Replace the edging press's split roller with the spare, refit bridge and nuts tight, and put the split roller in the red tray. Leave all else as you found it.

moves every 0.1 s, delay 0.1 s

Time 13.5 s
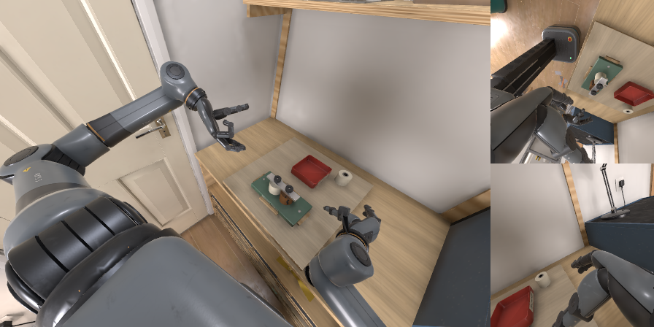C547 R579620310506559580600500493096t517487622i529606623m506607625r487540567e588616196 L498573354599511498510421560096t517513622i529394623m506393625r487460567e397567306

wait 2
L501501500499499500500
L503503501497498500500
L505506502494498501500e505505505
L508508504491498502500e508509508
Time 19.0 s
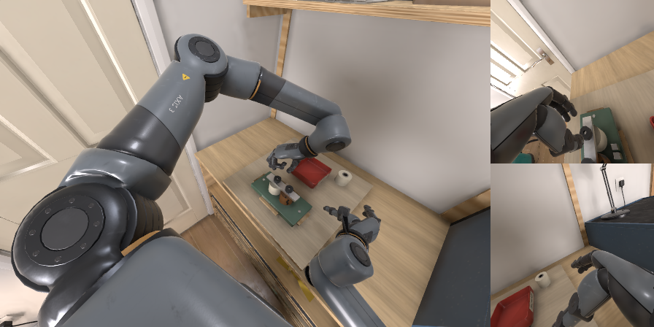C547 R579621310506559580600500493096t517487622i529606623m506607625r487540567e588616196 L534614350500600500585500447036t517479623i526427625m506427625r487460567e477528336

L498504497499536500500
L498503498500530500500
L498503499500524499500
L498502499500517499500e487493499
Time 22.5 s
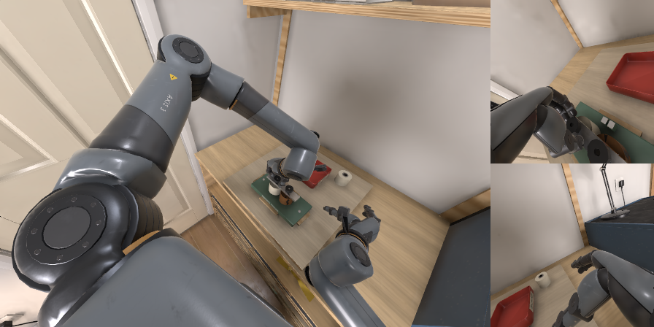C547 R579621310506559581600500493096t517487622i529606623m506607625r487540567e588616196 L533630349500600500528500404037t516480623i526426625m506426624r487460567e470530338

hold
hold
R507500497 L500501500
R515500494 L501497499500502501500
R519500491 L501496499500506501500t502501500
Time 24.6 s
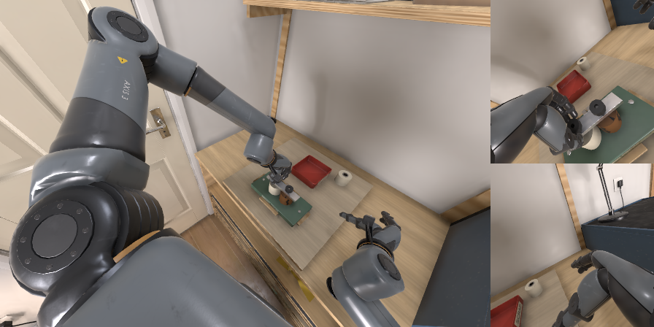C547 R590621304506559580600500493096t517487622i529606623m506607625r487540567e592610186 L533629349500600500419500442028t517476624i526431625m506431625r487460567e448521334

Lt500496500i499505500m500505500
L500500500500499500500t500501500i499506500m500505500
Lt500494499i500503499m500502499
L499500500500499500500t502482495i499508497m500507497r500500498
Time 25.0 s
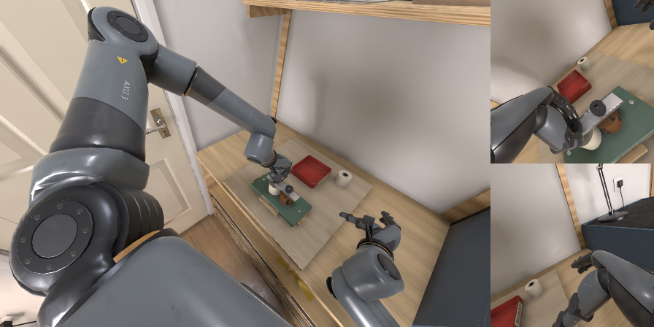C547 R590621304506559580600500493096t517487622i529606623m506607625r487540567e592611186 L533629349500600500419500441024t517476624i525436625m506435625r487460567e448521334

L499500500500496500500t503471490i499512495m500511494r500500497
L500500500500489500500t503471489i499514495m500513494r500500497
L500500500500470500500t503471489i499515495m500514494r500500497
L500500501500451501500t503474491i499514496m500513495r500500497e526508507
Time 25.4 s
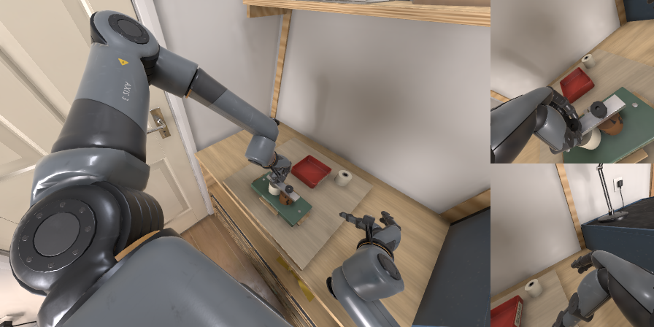C547 R590621304506559580600500493096t517487622i529606623m506607625r487540567e592611186 L533629349500600499428500430020t517472623i525436624m506435624r487460564e448522335

L500500501501442501500t503479494i499511497m500511496r500500497
L500500501501440501500t503476492i499513496m500512495r500500497
L499500500501440500500t504473490i499514495m500514494e546515502
L499500500501440501500t504471490r500499497
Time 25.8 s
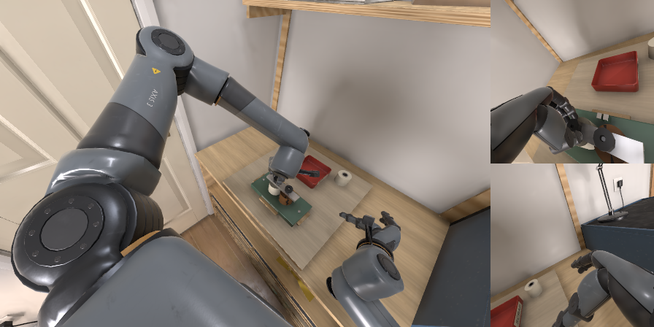C547 R590621304506559580600500493096t517487622i529606623m506607625r487540567e592611186 L533629349500600499506499400020t516473623i525436625m506435624r487460560e462527338

L499500500501440501500i499515495
L499500499500441501500
L499500499500441500500m500515494r500499499
L499500498500441500500
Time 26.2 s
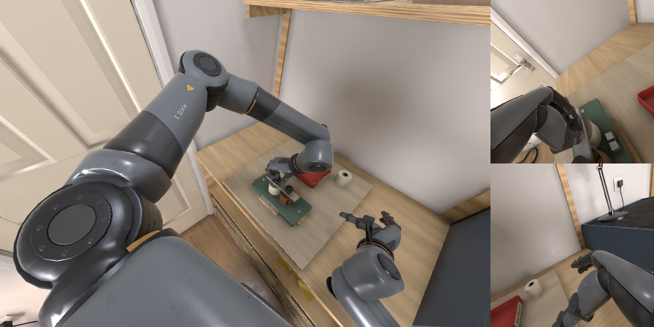C547 R590621304506559580600500493096t517487622i529606623m506607625r487540567e592611186 L533629349500600500582500443020t516472623i525436625m506435624r487459557e477535338

L499500498500441501500
L500500497500441501500
L500500497501441500500
R500499498 L501500497501442500500e490518504
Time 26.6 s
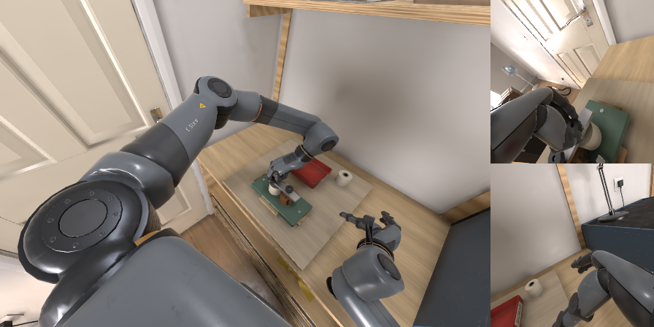C547 R590621304506559580600500493096t517487622i529606623m506607625r487540567e592610186 L533629349499600500596501528020t517472623i525436625m506435625r487458557e482547338

L501500497500442500500
L501500497501441499500
L502500497501440499500
L502500498501440499500
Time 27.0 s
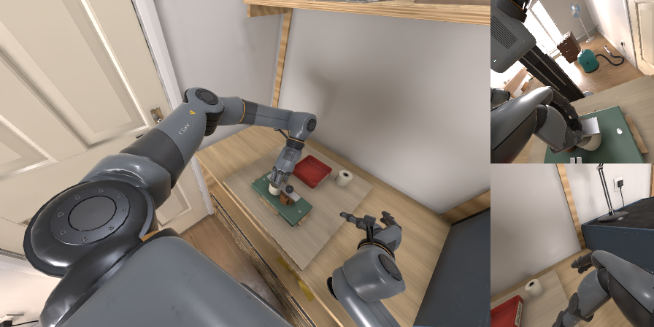C547 R590620304506559580600500493096t517487622i529606623m506607625r487540567e593610186 L533628349499600500539500592020t518473623i525436625m506436624r487458557e474553340

L502500498500441499500e451499503
L503500498500441499500
L503500498501440500500
L502500499501440500500
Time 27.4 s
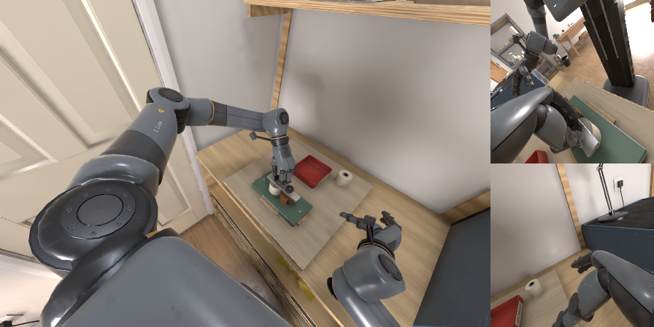C547 R590620304506559580600500493096t517487622i529606623m506607625r487540567e593610186 L533628349499600499452500588020t517473624i525437625m506437624r487458557e453554341

L502501499501442499500
L502500500501445499500
L502500500501464499500
R501501501 L501500500
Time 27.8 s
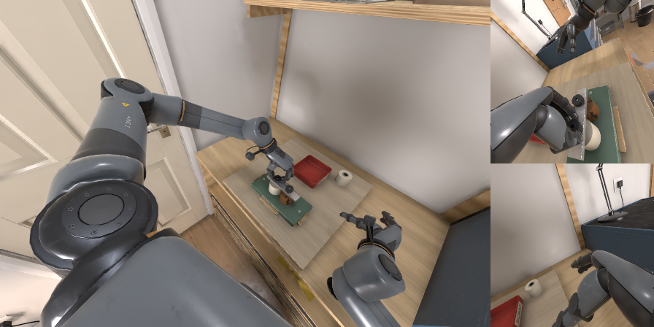C547 R590620304506559581600500493096t517487622i529606623m506607625r487540567e593610186 L533628349499600499403500525020t517473624i525437624m506437624r487458557e435547337

L501500500500498499500
hold
R500500500
Lt503476492i499510497m500510496r500499500
L501500501t501490498i500504499m500504499r500499500
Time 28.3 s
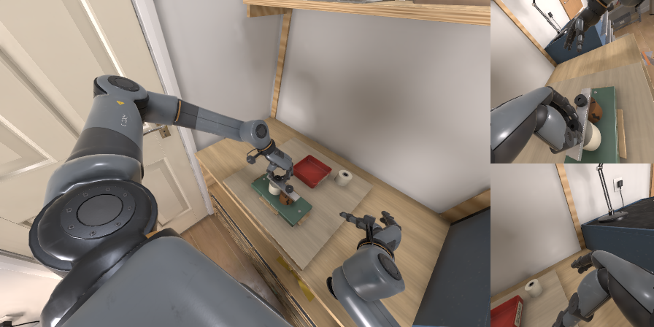C547 R590620304506559580600500493096t517487622i529606623m506607625r487540567e593611186 L533628349501600499402501519020t516473624i525438624m506437624r487458557e433545336

L500500501500501501500t500501500i500499500m500499500r500501500
Lt500501500i500499500r500501500
L500500501501502500500t500501500i500499500m500499500
L500500501500505500500t500501500i500498500m500498500
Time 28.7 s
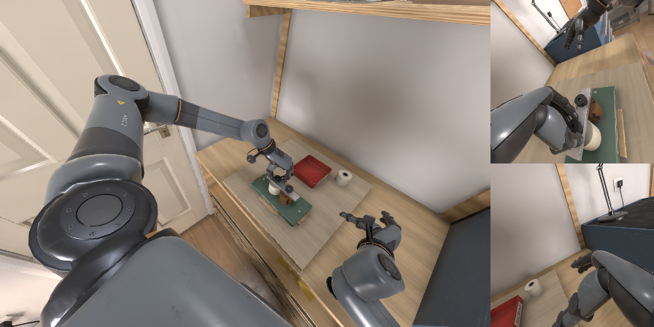C547 R590620304506559580600500493096t517487622i529606623m506607625r487540567e592611186 L533628349500600499402500520024t516476624i525436625m506435625r487458557e433545336

L500500500500511500500t500504500i501494500m500495500r500500501
L500501500500529500500i501492500m500494500r500501505e514510506
L500501500500548500500t500502500i501495500r500501505
L501500500499557499500r500501506
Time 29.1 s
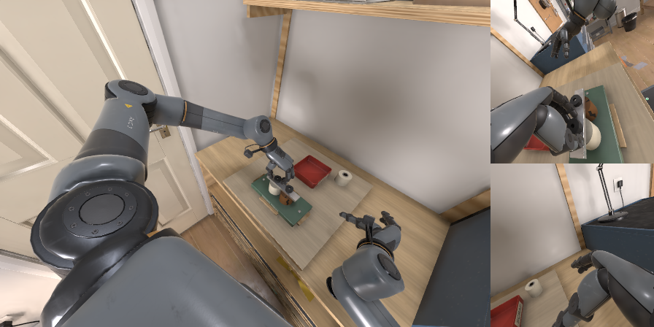C547 R590621304506559581600500493096t517487622i529606623m506607625r487540567e593611186 L533629349499600500413499550034t517479624i526429625m506430625r487459560e436548337

L501500500499559500500t500499500r500501505
L501500500500560500500
L501499499500560500500r500500502
L500500499500560501500r500500501
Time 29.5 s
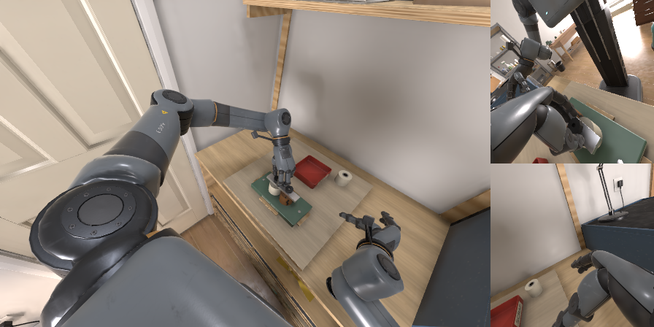C547 R590621304506559580600500493096t517487622i529606623m506607625r487540567e592611186 L533629349501600500484501599034t517479624i526428625m506429625r487460565e455555341

L500500500500560501500r500500501
L500500500501560500500e542489495
L500500500501560500500
L500499500501560501500
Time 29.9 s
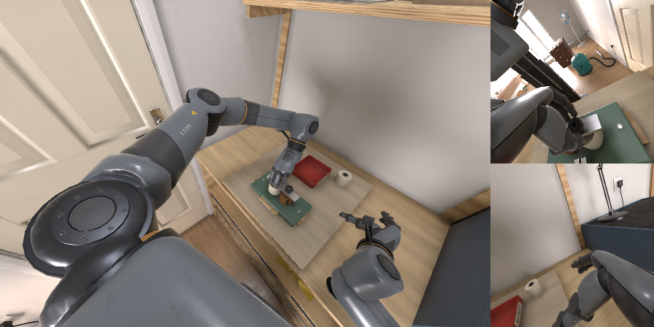C547 R590621304506559580600500493096t517487622i529606623m506607625r487540567e592610186 L533629349501600499567500574034t517479624i526428625m506428625r487460566e474553340

L500499500501560501500
L499500501501560500500
L499500502500559500500
L499499501500559500500
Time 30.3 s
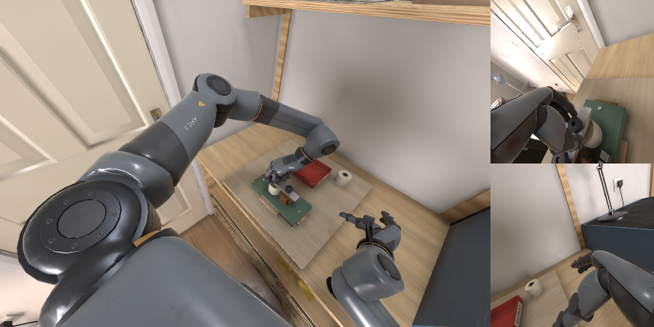C547 R590621304506559580600500493096t517487622i529606623m506607625r487540567e592611186 L533629349500600499600500494034t517479624i526428625m506428625r487460566e481545338

L500499500500559500500e488471499
L500499500500559500500
L499499500500559500500
L499500500499559499500
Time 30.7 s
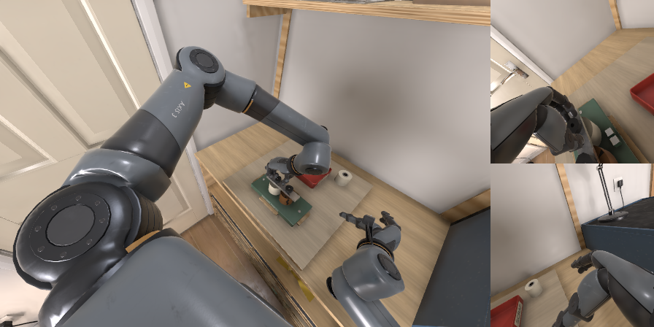C547 R590621304506559581600500493096t517487622i529606623m506607625r487540567e592611186 L533629349500600500557500418034t517479624i526428625m506428625r487460566e476534338

L499500500499559499500
L500499499499559500500e457484497
L500499499499558500500
L500500500499554499500e461489493
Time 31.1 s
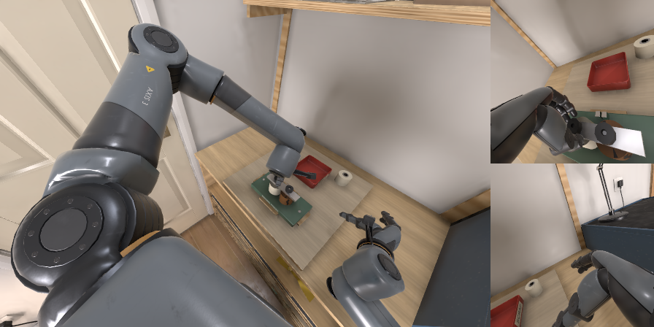C547 R590620304506559581600500493096t517487622i529606623m506607625r487540567e592611186 L533628349499600499472499404034t517479624i526428625m506428625r487460566e460526337

L499500500499550499500
L500500500500539499500
L501499502500519499500
hold
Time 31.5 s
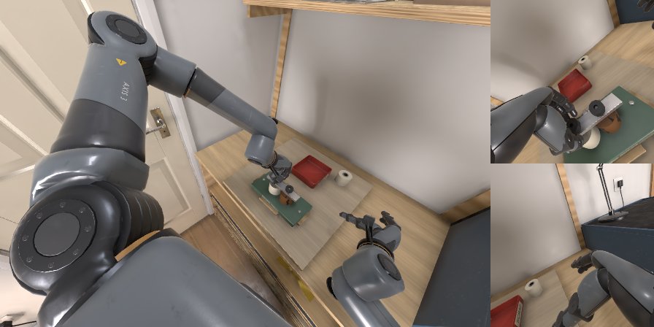C547 R590620304506559580600500493096t517487622i529606623m506607625r487540567e593610186 L533628348500600500419500441034t517479624i526428625m506428625r487460566e447522335

R501500499
hold
R499500500 L499500501t500494500i499506500m500505500
hold
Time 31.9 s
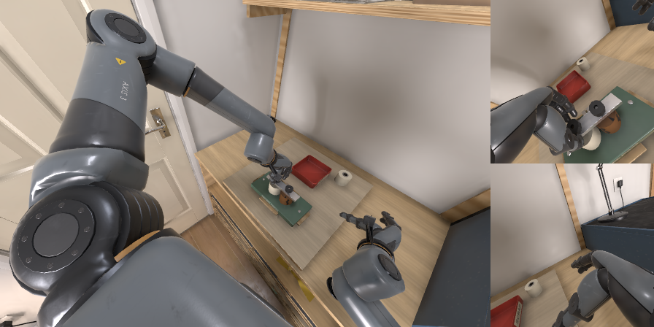C547 R590621304506559580600500493096t517487622i529606623m506607625r487540567e592610186 L533628349500600500419500442033t517478624i526428625m506429625r487460566e447522335

Lt500494500i499506500m500505500
L500500500500499500500t500499500i499506500m500505500
Li499506500m500505500
L500500500500499500500t501493498i500503499m500502499
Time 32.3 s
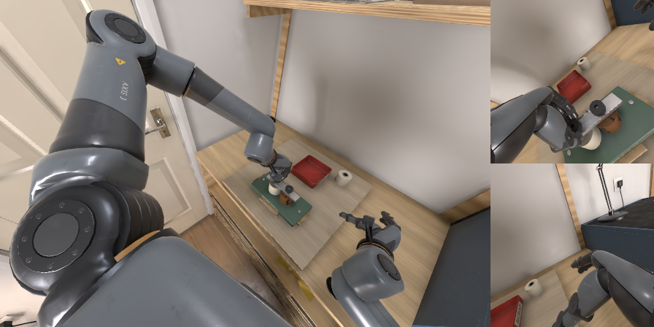C547 R590621304506559580600500493096t517487622i529606623m506607625r487540567e592611186 L533628349500600500419500441024t517475624i525435625m506434625r487460566e447522335

L499500500500497500500t502481495i499507497m500506497r500500498
L499500500500494500500t503470489i499512495m500511494r500500497
L500500500500483500500t503469489i499514495m500514494
L500500500500463500500i499515495r500500497
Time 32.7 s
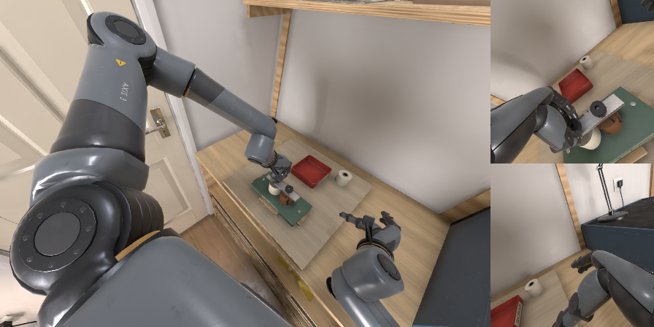C547 R590621304506559580600500493096t517487622i529606623m506607625r487540567e592611186 L533628349500600500424500435020t517472623i525436625m506435624r487460564e447522335

L500500501501448500500r500500497e532508507
L500500501501442501500r500500497
L500500501501441501500r500500497
L499500501501440501500
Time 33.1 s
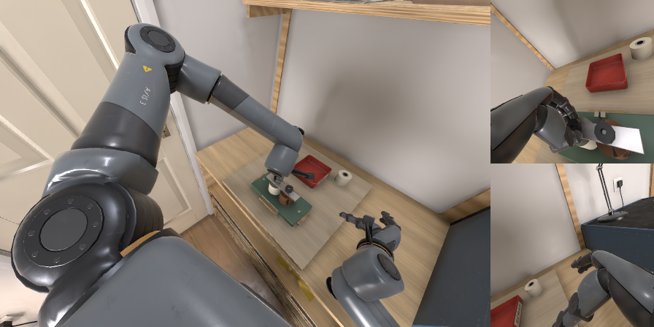C547 R590621304506559580600500493096t517487622i529606623m506607625r487540567e592611186 L533628349500600499490499400019t516471623i525436624m506435624r487460561e458526338

L498500500501440501500t505471489r500499497e540519501
L498500500501441501500
L499501499500441501500
L499500499500441500500m500515494r500499499
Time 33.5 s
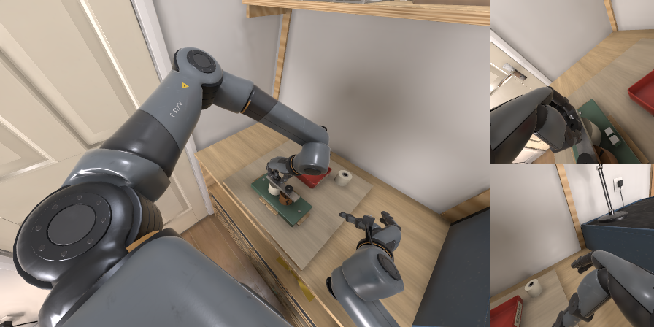C547 R589621304506559580600500493096t517487622i529606623m506607625r487540567e592611186 L533628349500600500572500430019t516471623i525436625m506435625r487459558e475534338

L499500498501441500500
L499501498501441500500e509524500
R501499499 L500500497500441500500
L501500497500441500500
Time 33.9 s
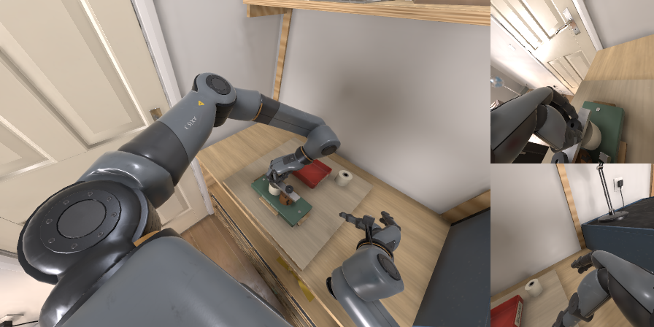C547 R590621304506559580600500493096t517487622i529606623m506607625r487540567e592611186 L533628349500600500599500513019t517471623i525436625m506435625r487458557e481545338

L501500497500441500500
L501500497500442500500
L501500497501441499500
L501500497501441499500e461505507
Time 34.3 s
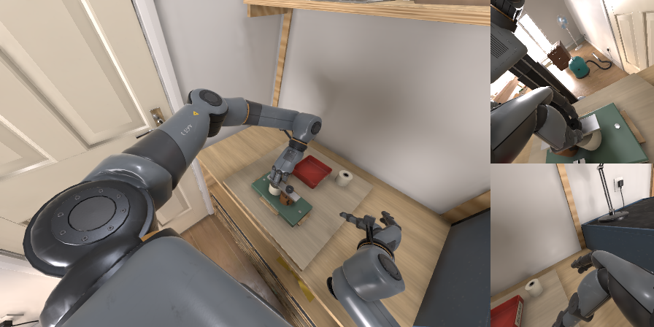C547 R590621304506559580600500493096t517487622i529606623m506607625r487540567e592610186 L533628349499600500553501585019t518471624i525436625m506435624r487458557e476554339

R500500498 L502500497500441499500t501471489r500499499
L502500498500440499500
L502500498501440500500
L502500498501440500500
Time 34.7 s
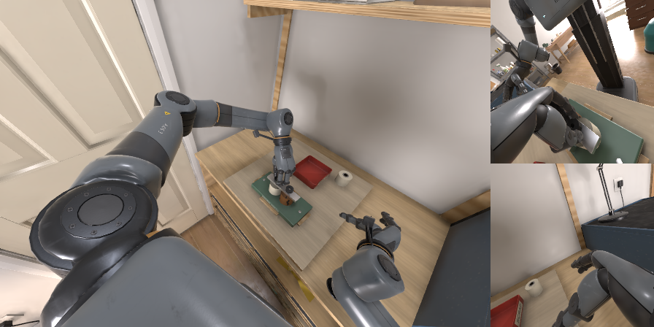C547 R590621304506559580600500493096t517487622i529606623m506607625r487540567e593610186 L533629349499600499466500594019t517472624i525436625m506436624r486457556e457556341

L502500499501441499500
L502500500502442499500e458478488
L502500500501450499500
R501500501 L501500501501471499500
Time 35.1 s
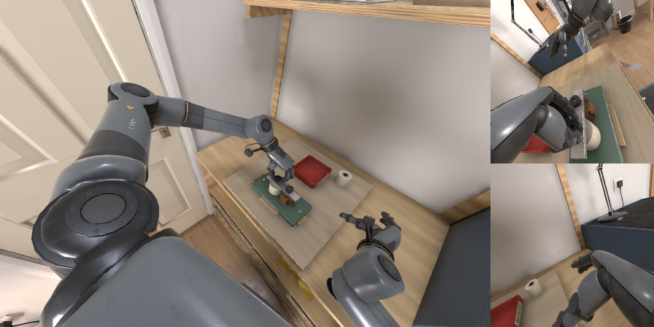C547 R590621304506559580600500493096t517487622i529606623m506607625r487540567e593610186 L533628349499600500406499535019t516472624i525437624m506435624r486457556e437549338

L501500501
L501500501500499499500
hold
hold
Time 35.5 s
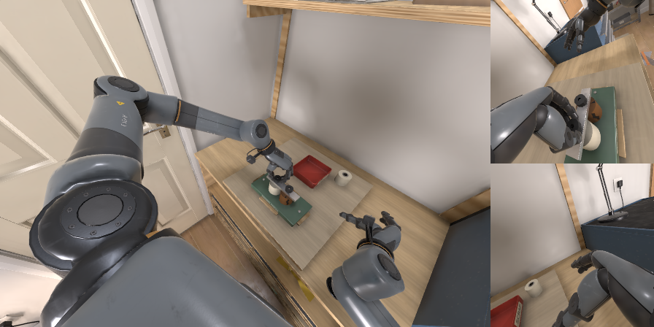C547 R590621304506559580600500493096t517487622i529606623m506607625r487540567e592611186 L533628349500600499402500519019t516472624i525437624m506435624r486457556e433546336

Lt503480494i499509497m500509496
L501500501501501500500t501495499i500502499m500502499
Lt500501500i500499500m500499500
L501500501500502500500t500501500i500499500m500499500
L500500501500506500500t500501500i500498500m500498500
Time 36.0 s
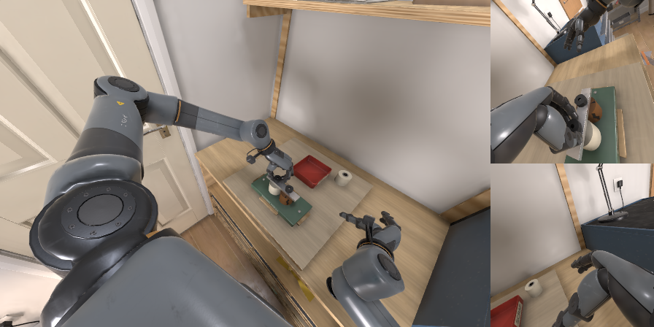C547 R590621304506559580600500493096t517487622i529606623m506607625r487540567e592611186 L533628349500600500402500520023t516475624i525436625m506434625r486457556e432546336

L500500501500512500500t500501500i500498500m500497500
L500501500500531500500t500505499i501493500m500494500r500501503
L501501500500549500500m500496500r500501505
L501500500500558500500t500503500r500501505
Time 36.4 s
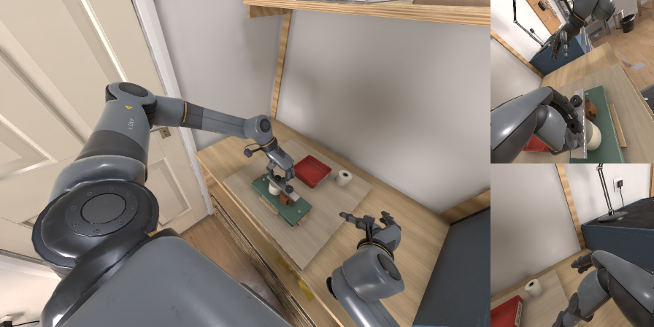C547 R590620304506559580600500493096t517487622i529606623m506607625r487540567e592611186 L533628349500600500414500551031t516478623i526431625m506430625r487458558e436549338

L501499500500560499500t501500500i500499500r500501505
L501499499499560500500r500501505
L501500499500560501500r500501505
L500500500500560500500t500499500m500499500e554497499
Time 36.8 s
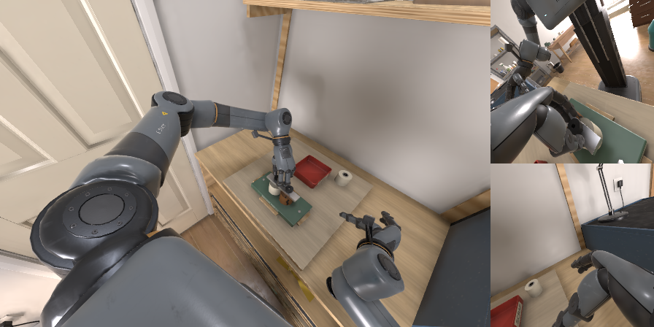C547 R590621304506559580600500493096t517487622i529606623m506607625r487540567e592611186 L533628349501600499486501599034t517479623i526428625m506429624r487459564e455556341

L500500500500560500500
L500499500501560501500
L500499500501560501500
L500499501501559500500
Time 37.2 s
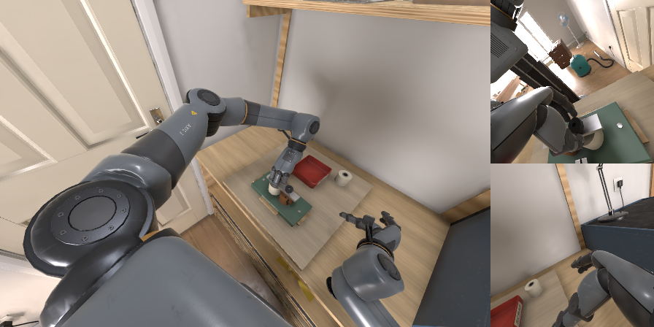C547 R590621304506559580600500493096t517487622i529606623m506607625r487540567e592611186 L533628349501600499569500573034t517478623i526428625m506428624r487460567e475554340

L499500501501559500500
L499500501501560500500
L499500501501560500500
L499499500500560500500e494472499
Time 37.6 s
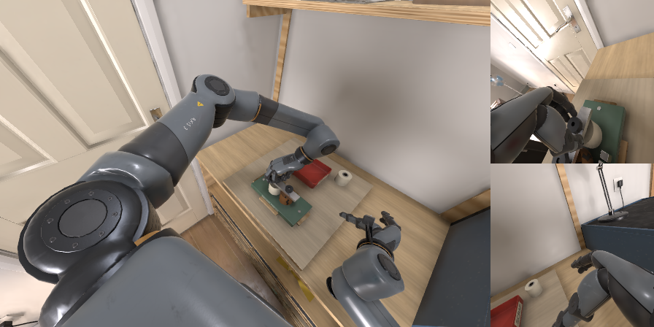C547 R590621304506559580600500493096t517487622i529606623m506607625r487540567e592611186 L533629349501600499600499492034t517478623i526428625m506428624r487460567e481546338

L499499500500559500500
L500499500500559500500
L500500500500559500500
L500499500500559500500
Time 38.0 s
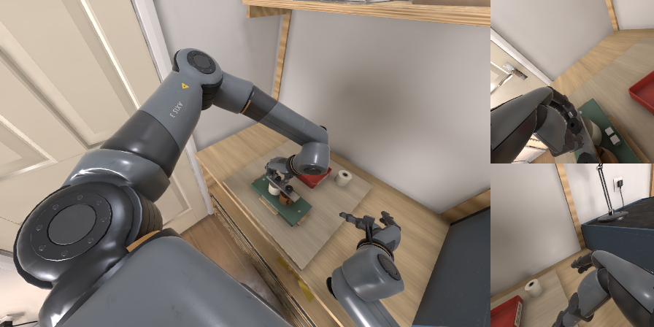C547 R590621304506559581600500493096t517487622i529606623m506607625r487540567e592611186 L533629349500600500555500417034t517478623i526428625m506428624r487460567e475535338

L499499500499559500500
L499499499499559500500e455484496
L499499499499557499500
L499499500499553499500
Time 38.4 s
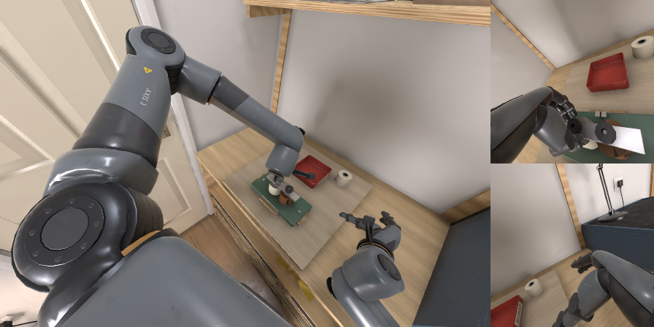C547 R590621304506559580600500493096t517487622i529606623m506607625r487540567e592610186 L533628349499600500469499405034t517478623i526428625m506428624r487460567e458527338

L500500500499548499500e472491493
L501500501499537499500
L501499502500518499500
hold
